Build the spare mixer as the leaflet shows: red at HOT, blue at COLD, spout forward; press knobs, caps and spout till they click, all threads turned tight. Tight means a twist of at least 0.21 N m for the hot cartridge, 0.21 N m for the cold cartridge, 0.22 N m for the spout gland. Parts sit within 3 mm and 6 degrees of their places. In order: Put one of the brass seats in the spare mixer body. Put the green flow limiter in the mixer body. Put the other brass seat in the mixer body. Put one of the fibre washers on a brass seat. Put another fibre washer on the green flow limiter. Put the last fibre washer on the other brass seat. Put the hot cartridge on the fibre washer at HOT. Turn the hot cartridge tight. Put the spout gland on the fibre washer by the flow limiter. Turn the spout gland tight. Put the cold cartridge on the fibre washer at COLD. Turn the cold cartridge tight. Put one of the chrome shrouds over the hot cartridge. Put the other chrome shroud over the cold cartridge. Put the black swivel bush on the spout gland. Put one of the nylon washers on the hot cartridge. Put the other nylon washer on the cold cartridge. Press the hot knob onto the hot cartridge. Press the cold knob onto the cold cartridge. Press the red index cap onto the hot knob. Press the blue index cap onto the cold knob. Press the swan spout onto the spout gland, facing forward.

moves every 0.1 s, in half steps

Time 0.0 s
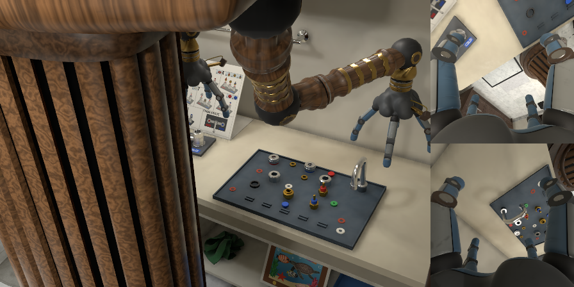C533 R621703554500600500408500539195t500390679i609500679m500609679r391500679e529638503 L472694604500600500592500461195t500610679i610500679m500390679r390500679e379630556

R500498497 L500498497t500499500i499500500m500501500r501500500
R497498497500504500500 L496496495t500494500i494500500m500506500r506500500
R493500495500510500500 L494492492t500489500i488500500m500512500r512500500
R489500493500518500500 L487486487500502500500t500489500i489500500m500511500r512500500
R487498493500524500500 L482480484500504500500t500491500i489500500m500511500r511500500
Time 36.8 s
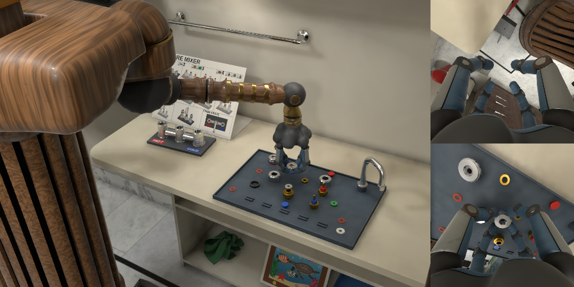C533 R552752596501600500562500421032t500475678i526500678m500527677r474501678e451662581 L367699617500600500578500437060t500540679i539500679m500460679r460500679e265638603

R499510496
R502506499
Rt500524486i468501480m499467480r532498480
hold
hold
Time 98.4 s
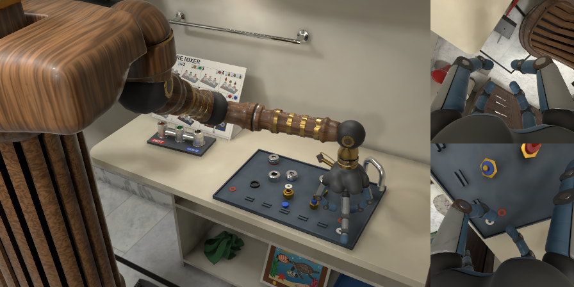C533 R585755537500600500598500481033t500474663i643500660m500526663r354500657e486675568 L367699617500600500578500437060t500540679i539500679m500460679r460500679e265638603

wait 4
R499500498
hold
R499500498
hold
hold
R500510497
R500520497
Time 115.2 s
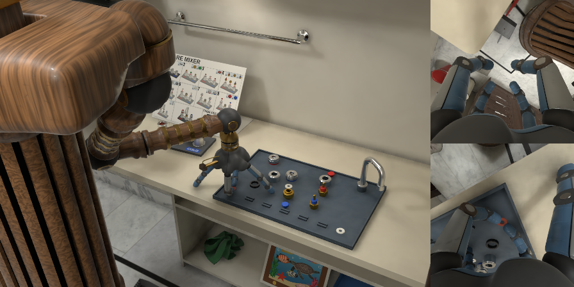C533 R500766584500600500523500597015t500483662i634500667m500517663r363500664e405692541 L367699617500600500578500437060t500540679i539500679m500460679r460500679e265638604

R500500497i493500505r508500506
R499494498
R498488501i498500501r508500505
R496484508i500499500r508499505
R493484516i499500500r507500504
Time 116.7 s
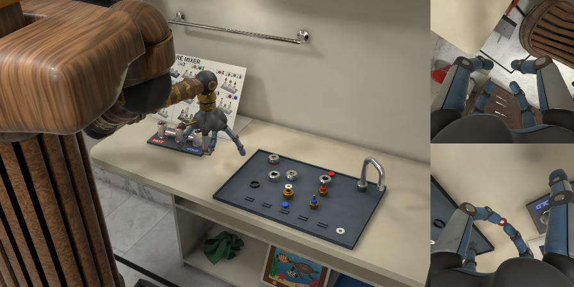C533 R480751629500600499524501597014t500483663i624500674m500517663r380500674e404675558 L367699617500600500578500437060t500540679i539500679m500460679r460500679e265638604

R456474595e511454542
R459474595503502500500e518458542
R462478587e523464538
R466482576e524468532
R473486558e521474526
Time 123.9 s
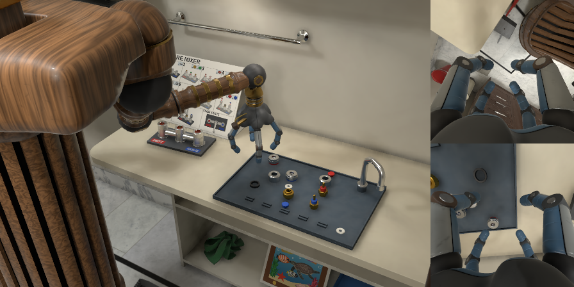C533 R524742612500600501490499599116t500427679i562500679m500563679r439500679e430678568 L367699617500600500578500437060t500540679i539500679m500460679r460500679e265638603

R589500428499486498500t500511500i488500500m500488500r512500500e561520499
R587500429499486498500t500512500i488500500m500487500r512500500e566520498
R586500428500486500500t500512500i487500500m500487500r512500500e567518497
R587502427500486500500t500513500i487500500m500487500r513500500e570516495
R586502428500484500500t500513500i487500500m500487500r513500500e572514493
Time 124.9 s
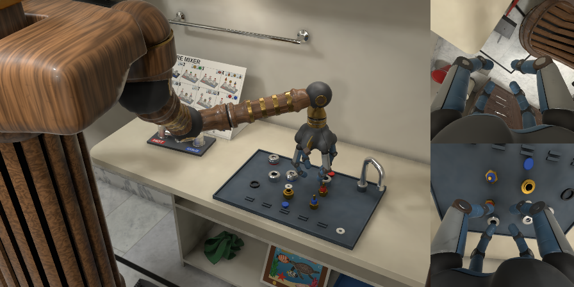C533 R570743575500600500463500593052t500462678i533500678m500533678r467500678e468685565 L367699617500600500578500437060t500540679i539500679m500460679r460500679e265638603

R539504466500494500500t500503501
R523508481499496498500m500503501
R511510491t500501500i498500500m500498500r501500500
R503506495t500508496i487500495m500488495r512500495
R500502497t500502500i501500500m500501500r499500500
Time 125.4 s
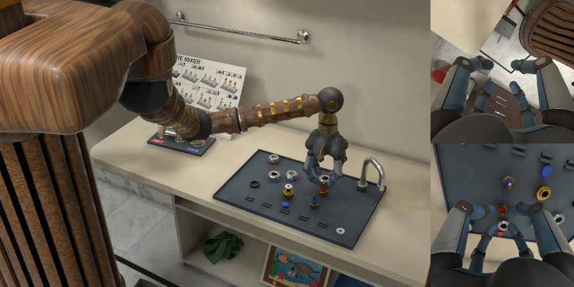C533 R576745570500600500459500591044t500466678i529500677m500529678r470500677e473686563 L367699617500600500578500437060t500540679i539500679m500460679r460500679e265638603

hold
R500500497i507500503r493500503
hold
hold
R500512497
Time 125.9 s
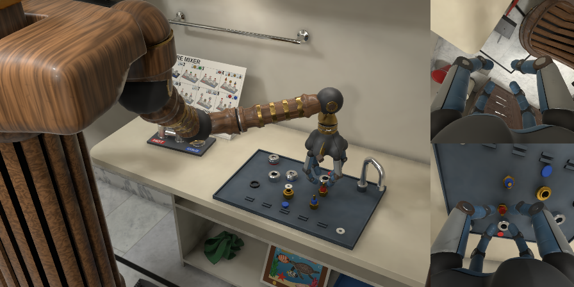C533 R576746570500600500459500591048t500466679i534500679m500533678r466500679e473686563 L367699617500600500578500437060t500540679i539500679m500460679r460500679e265638603

R500526497
R502536496
R502540496e502506493
R500538497e501506494
R500532500e501506494
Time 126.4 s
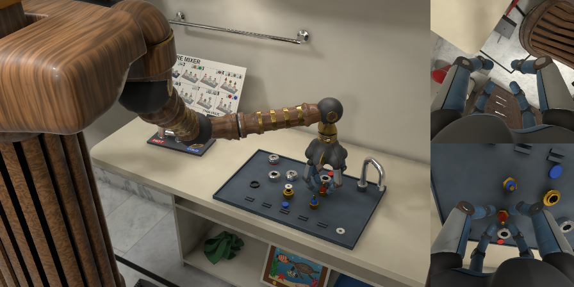C533 R576755570500600500460500591048t500466679i534500679m500533678r466500679e473689561 L367699617500600500578500437060t500540679i539500679m500460679r460500679e265638603

R500524497
R500516497
R500508497
hold
R500500497
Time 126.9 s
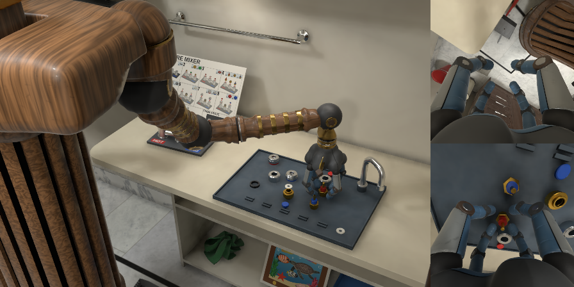C533 R576759570500600500459500591048t500466679i534500679m500534678r466500679e473690559 L367699617500600500578500437060t500540679i539500679m500460679r460500679e265638603

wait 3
Rt500505500i495500500m500496501r505500500
hold
Rt500505500i494500500m500495500r506500500
Rt500505500i494500500m500494500r506500500
Rt500505500i494500500m500494500r506500500
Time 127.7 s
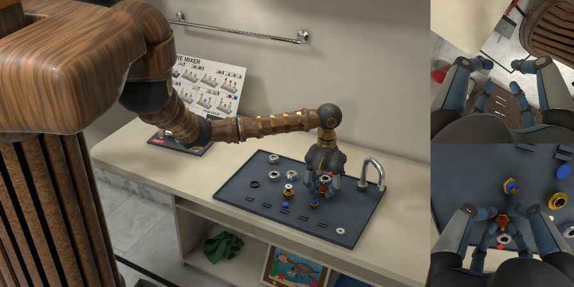C533 R576759570500600500459500591036t500473679i527500679m500528679r473500679e473690559 L367699617500600500578500437060t500540679i539500679m500460679r460500679e265638603

Rt500505500i494500500m500494500r506500500
Rt500505500i494500500m500494500r506500500
Rt500505500i498500499m500498499r506500499
Rt500501499i496500498m500496498r503500498
Rt500506496i488500494m500488494r511500494
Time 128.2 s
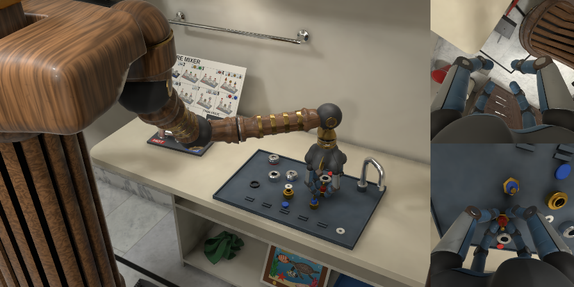C533 R576759570500600500459500591027t500478679i523500680m500524680r478500680e473690559 L367699617500600500578500437060t500540679i539500679m500460679r460500679e265638603

Rt500511493i480500489m500480489r519500489
Rt500515492i476500487m500476487r523500487
Ri477500487
Rr522501487
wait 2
R499492498
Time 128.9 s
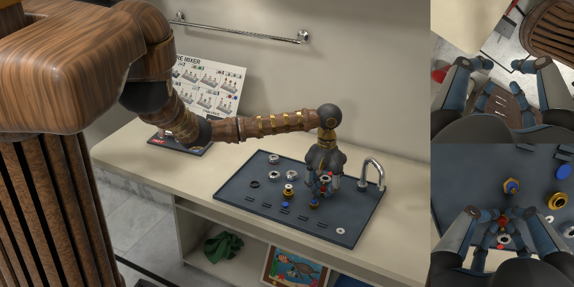C533 R576759570500600500459500591024t500479678i522500679m500522679r479499679e473690559 L367699617500600500578500437060t500540679i539500679m500460679r460500679e265638603

R497486500500498500500
R493484503
R484484508500498500500
R469482515
R454482522501496502500e461498509
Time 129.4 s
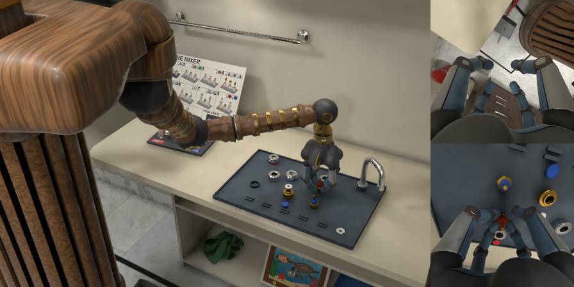C533 R572755572500600500458500591024t500479678i522500679m500522679r479499679e469690560 L367699617500600500578500437060t500540679i539500679m500460679r460500679e265638603

R440480531501494502500i477499487m499478488r522502488e448498509
R428480538500494500500e438500504
R417480544498494501500e432500501
R411478546498494501500e430498500
R410478547501494502500e430498500
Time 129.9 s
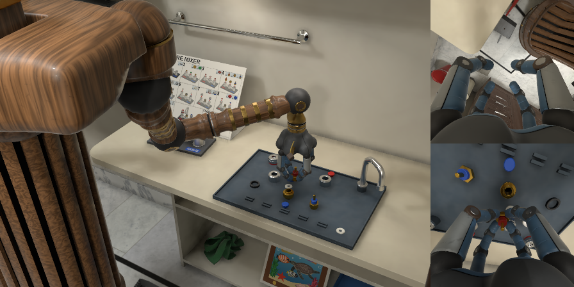C533 R552750584501600500453501588024t500479678i522500679m500522679r479499679e450691560 L367699617500600500578500437060t500540679i539500679m500460679r460500679e265638603

R410478547501494502500e433494497
R411480549500494503500e436492498
R411480549500494503500e438490496
R411480549498494501500e439488495
R411480552498492501500e442486495
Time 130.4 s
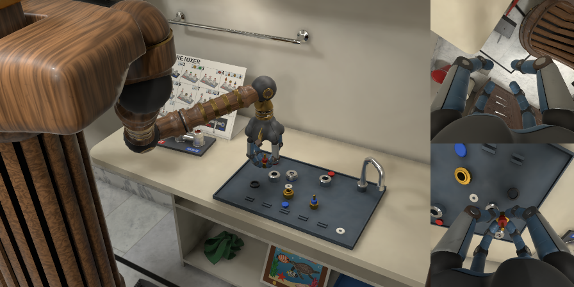C533 R527744597501600500448500586024t500479678i522500679m500522679r479499679e431689558 L367699617500600500578500437060t500540679i539500679m500460679r460500679e265638603

R412482553500492503500r522503488e446484497
R413484555500494503500e449482498
R414484557501494502500e452480498
R416486555501494502500e455480498
R416488558501494502500e459478500
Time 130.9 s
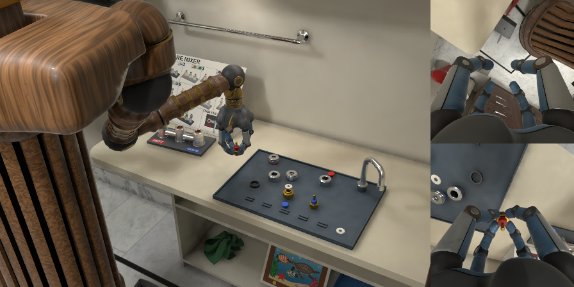C533 R503740613500600500443500582024t500479678i522500679m500522679r479500679e416685556 L367699617500600500578500437060t500540679i539500679m500460679r460500679e265638603

R417488560500492500500e463478502
R418490561498492501500e467476504
R418490564501494502500e472474507
R419490566501494502500e475474507
R421492564501492502500e480472511
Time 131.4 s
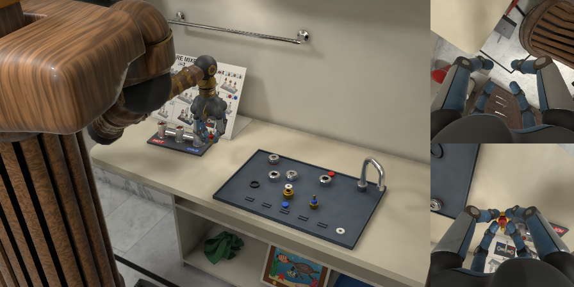C533 R480738631500600500438500578024t500479678i522500679m500522679r479500679e407679557 L367699617500600500578500437060t500540679i539500679m500460679r460500679e265638604

R422494566501492502500e483470514
R425496569503494500500e488470517
R425496569501494502500e494470521
R426496570501494502500e499468524
R426498570503494500500e503466526
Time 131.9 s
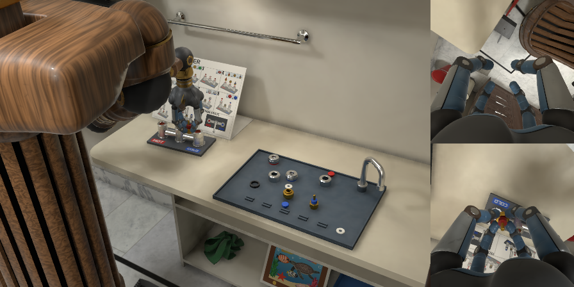C533 R458738651500600499433501574024t500479678i522500679m500522679r479500679e404671562 L367699617500600500578500437060t500540679i539500679m500460679r460500679e265638604

R426498570503494500500e508464529
R426498570503494500500e515462534
R427498569503492500500e520460538
R434498564
R440500556503494503500
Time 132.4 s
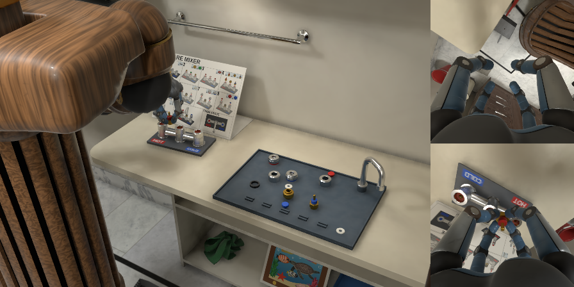C533 R438738670501600499429501570024t500479678i522500679m501522679r479500679e408660570 L367699617500600500578500437060t500540679i539500679m500460679r460500679e265638604

R453502543
R468504531503498500500
R483506517503498500500
R494508505
hold
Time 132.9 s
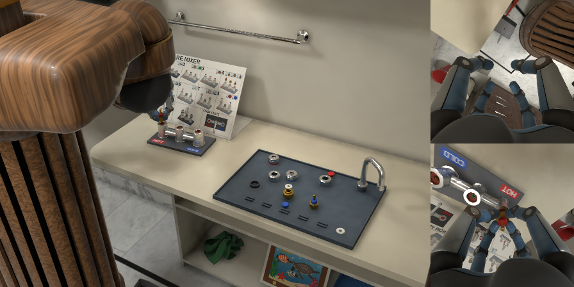C533 R430740679501600499427501568024t500479678i522500679m501522679r479500679e414655576 L367699617500600500578500437060t500540679i539500679m500460679r460500679e265638604

R502500496m498478487r522504487
R502500496
hold
hold
hold
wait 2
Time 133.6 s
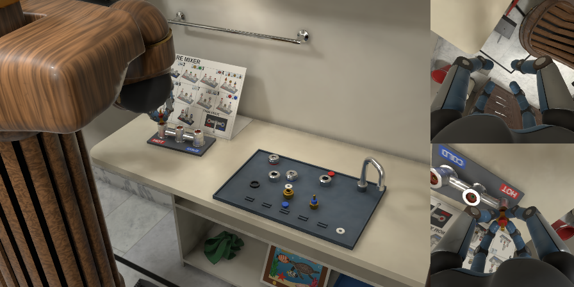C533 R430741679500600500427500568024t500479678i522500679m500523679r479500679e414656576 L367699617500600500578500437060t500540679i539500679m500460679r460500679e265638604

R501496494
hold
R502496496
hold
R502496496
hold
R502502496
R502508496
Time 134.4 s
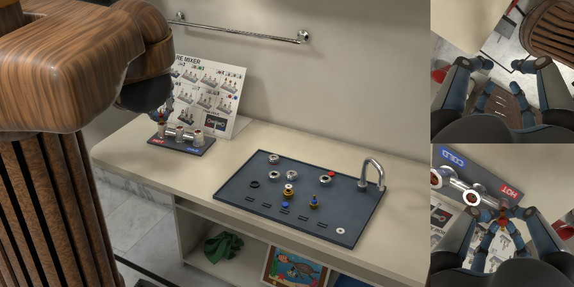C533 R430741678500600500427500568024t500479678i522500679m500523679r479500679e414656575 L367699617500600500578500437060t500540679i539500679m500460679r460500679e265638604

R503512497
R502512496
R502508496
R500504497
Ri477498487m497478488
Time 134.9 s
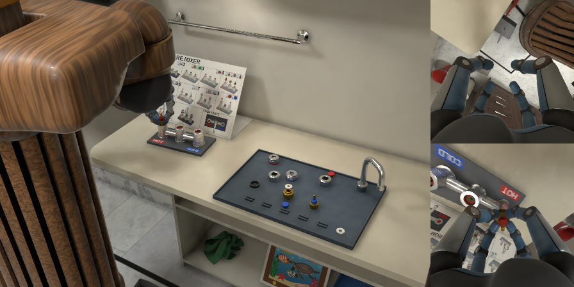C533 R430744678500600500427500568024t500480678i522500679m501523679r479500679e416657576 L367699617500600500578500437060t500540679i539500679m500460679r460500679e265638604

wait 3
R502500496
hold
hold
R502500496500526500500t501517490i471498482m496472483r527503483
R502498496500554500500t501518490m496471483r528503483e502486506
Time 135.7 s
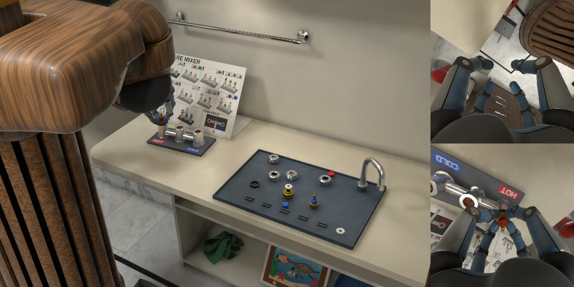C533 R430744678500600500437500577023t500480678i522500679m501523679r479500678e416657576 L367699617500600500578500437060t500540679i539500679m500460679r460500679e265638604

R502498496500576500500i470498481r528503482
R502498496500590500500m496471482e502484509
R502498496502596499500
R502498496502594499500
R502498496500594500500e509486511
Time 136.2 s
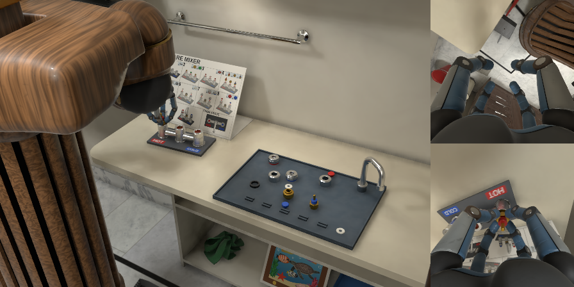C533 R430744678500600500517500599023t500480678i522500679m501523679r479500678e413654576 L367699617500600500578500437060t500540679i539500679m500460679r460500679e265638604

R503498497500594500500
R503500497500592500500
R503498497500592500500
R505498496500594500500
R505498496500594500500e508490507
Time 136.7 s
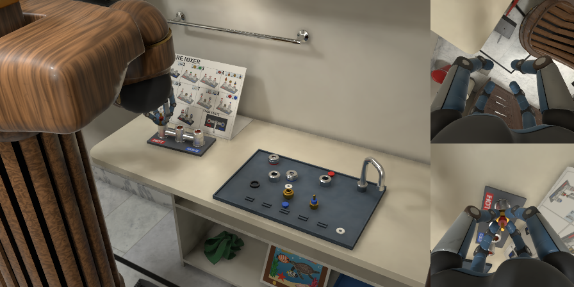C533 R429744678500600500587500549023t500480678i522500679m501522679r479500678e413652577 L367699617500600500578500437060t500540679i539500679m500460679r460500679e265638604

R505498496500592500500
R503498495500592500500
R503498495502592499500e506494508
R503498495500592500500
R503498495500594500500
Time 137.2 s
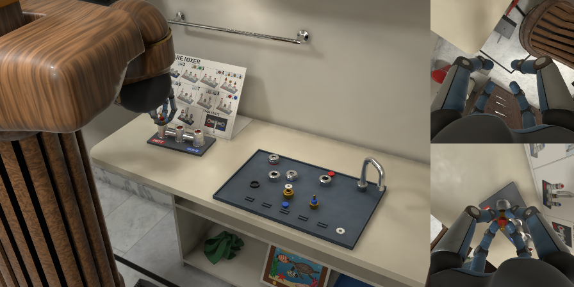C533 R429744678499600500593501464023t500479678i522500679m501522679r479500678e412650577 L367699617500600500578500437060t500540679i539500679m500460679r460500679e265638604

R503498495499594498500e512492508
R503498495499592498500
R503498495500592500500t501518489i470499481m496472483r528504483
R505498493500594500500e509494508
R505498493500586500500e509486511
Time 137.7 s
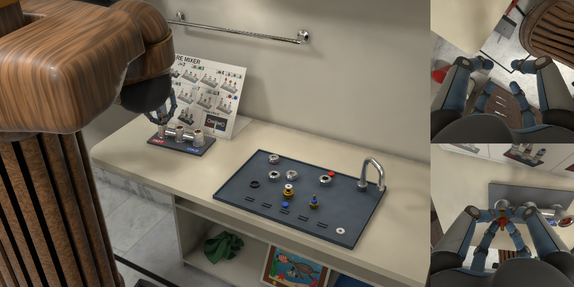C533 R430744679500600500531500405023t500479678i521500679m500522679r479500679e412649578 L367699617500600500578500437060t500540679i539500679m500460679r460500679e265638604

R502498493500570500500e509486511
R502498493500548500500
R502498493500522500500
R502498493499506498500
hold
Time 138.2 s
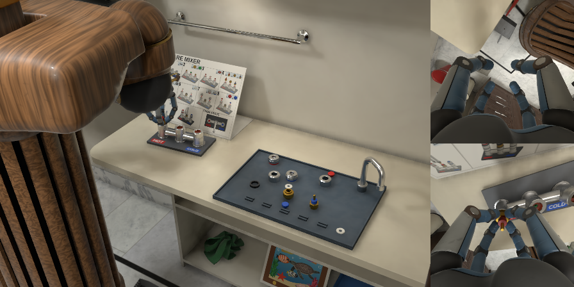C533 R430744679500600500501500400023t500479678i521500679m500522679r479500679e411647578 L367699617500600500578500437060t500540679i539500679m500460679r460500679e265638604

hold
Rt501511494i481499490m497483491r518503490
Rt500502499i497500499m500497499r503501499
R502500493t500499500i501500500m500501500r499500500
Rt500499500i501500500m500501500r499500500
Rt500499499i501500499m500502499r499501499
Rt500498499i502500499m500502499r498501499
Rt500495500i506500500m500505500r494501500
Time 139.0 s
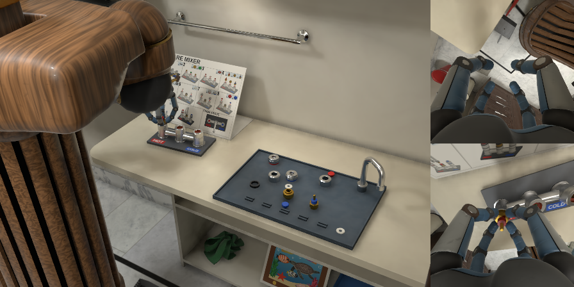C533 R430744678500600500501500400031t500475678i524500678m500525678r475499679e412647578 L367699617500600500578500437060t500540679i539500679m500460679r460500679e265638604

Rt500494500r494501500
Rt500496500
Rt500499500r499500500
R500496497500490500500
R500496497500464500500
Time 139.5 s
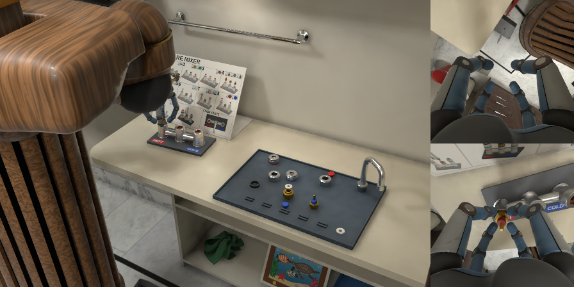C533 R430744678500600500508500400039t500470678i529500679m500529679r471500679e412647578 L367699617500600500578500437060t500540679i539500679m500460679r460500679e265638604

R502498496500438500500
R502498496501418502500e519532498
R502496496501408502500e525552490
R503500495500402500500e536556491
R502500496500400500500e545552495
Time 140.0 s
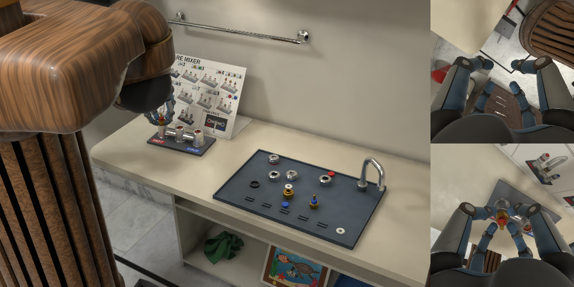C533 R430744678501600500579499439039t500471678i529500679m500529679r471500679e415656576 L367699617500600500578500437060t500540679i539500679m500460679r460500679e265638604

R502500496498400501500e547542495
R501500494500402503500
R503500495500404503500
R500498497501404502500
R502498496500402500500
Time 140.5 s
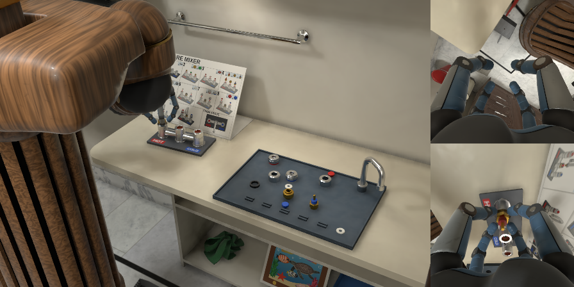C533 R429744678501600500596499528039t500471678i529500679m500529679r471500679e421665574 L367699617500600500578500437060t500540679i539500679m500460679r460500679e265638604

R503498497500402500500
R503498497498404501500
R502498496498404501500
R502498496501404502500e512498506
R502498496501404502500
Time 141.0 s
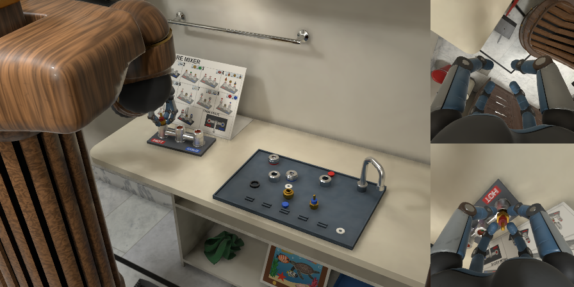C533 R430744678500600500535500594039t500471678i529500679m500529679r471500679e424667573 L367699617500600500578500437060t500540679i539500679m500460679r460500679e265638604

R500496497500402500500
R500498497500402500500
R500498497500404500500
R502498496500404500500
R502496496500404500500
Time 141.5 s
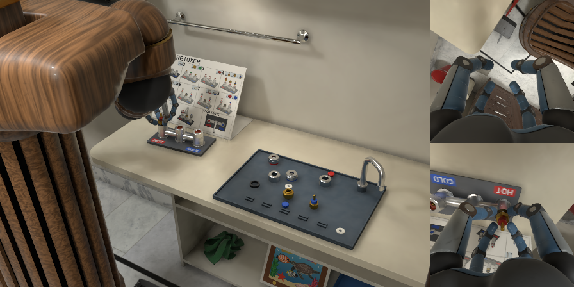C533 R430744678500600500446500584039t500471678i529500679m500529679r471500679e427669573 L367699617500600500578500437060t500540679i539500679m500460679r460500679e265638604

R502496496500404500500e512496508
R502498496500404500500
R500498497500402500500
R502498496500402500500
R502498496500404500500
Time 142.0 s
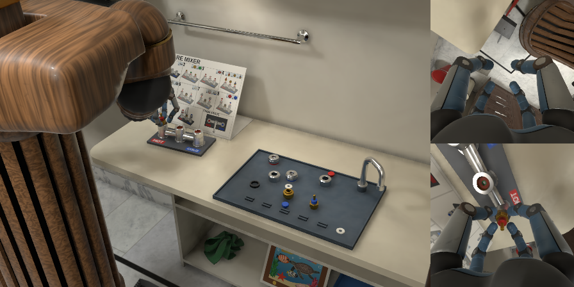C533 R430744678500600500400500507039t500471678i529500679m500529679r471500679e431670573 L367699617500600500578500437060t500540679i539500679m500460679r460500679e265638604

R502498496500404500500
R500496497501404502500e510494510
R500496497500404503500
R500496497500404500500
R502498496500418500500
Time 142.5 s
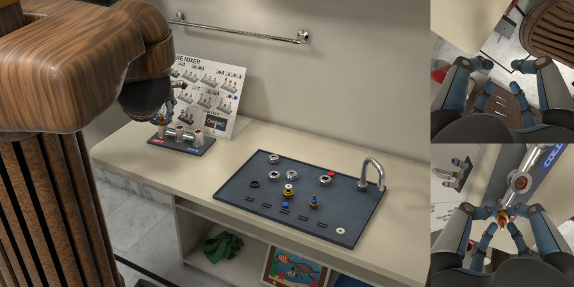C533 R430744678501600500433500426039t500471678i529500679m500529679r471500679e434671574 L367699617500600500578500437060t500540679i539500679m500460679r460500679e265638604

R501498494500438500500
R502498496500464500500
hold
R500498497501498502500
hold
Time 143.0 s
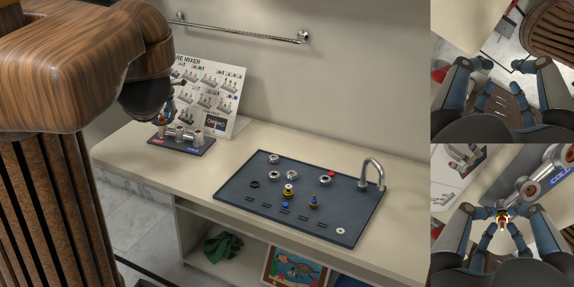C533 R430744678500600500452500412039t500471678i529500679m500529679r471500679e436672574 L367699617500600500578500437060t500540679i539500679m500460679r460500679e265638604

hold
Ri498500500m500498500r501500500
Rt500504501i494500500m500495500r505500500
hold
Rt500505500i494500500m500495500r505500500
Rt500506500i494500500m500495500r505500500
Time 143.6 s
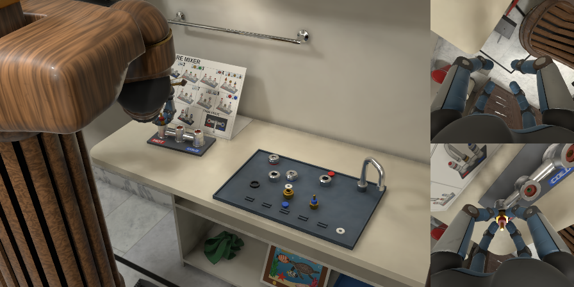C533 R430744678500600500452500412029t500476679i523500680m500524679r476500679e436672573 L367699617500600500578500437060t500540679i539500679m500460679r460500679e265638604

Rt500506500i494500500m500495500r505500500
Rt500501499i497500498m500498499r501500499
Rt500506496i488500493m500489494r511500494
Rt500514491i478501486m500478487r521500487
Rt500520488i470501481m500470481r529500482
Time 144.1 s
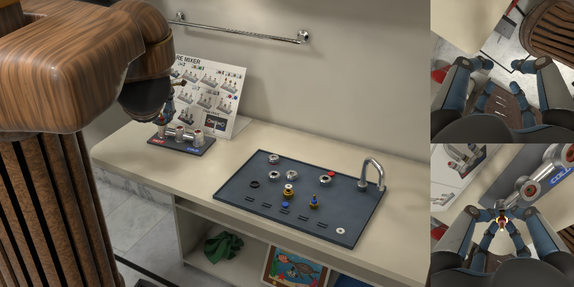C533 R430744678500600500452500412024t500478678i521499679m500522679r478500678e436672573 L367699617500600500578500437060t500540679i539500679m500460679r460500679e265638604

R502496496500502500500m500471482
R502494496500522500500
R500494497500546500500
R500494497500570500500m501472483
R500494497502588499500
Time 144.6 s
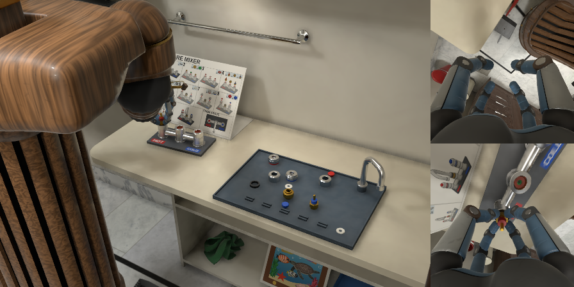C533 R430744678500600500421500439023t500479678i520499678m500521678r478500678e435672574 L367699617500600500578500437060t500540679i539500679m500460679r460500679e265638604

R500494497502596499500e484486505
R502494496500598500500
R502494496500598500500
R503494497500598500500
R500494497502598499500
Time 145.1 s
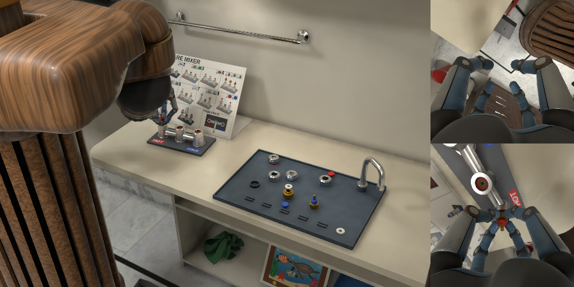C533 R430744678500600500404500528023t500479678i521499679m500521678r478501678e431671573 L367699617500600500578500437060t500540679i539500679m500460679r460500679e265638604

R502494496502598499500e486484509
R503494497500598500500i472503482m501472482r528498483
R503494497500598500500
R502494496500596500500
R502494496500596500500
